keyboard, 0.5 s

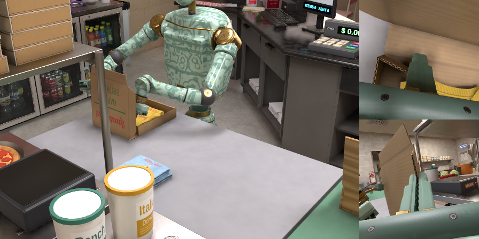R -435 752 1987, 20 -43 -88, -98 -5 -20, 2. L -244 917 1857, -36 90 -25, -76 -13 64, 0. Base. Camera 1810, -1 43 90, 100 1 0

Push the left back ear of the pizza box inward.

R> x1 L> d16 w7
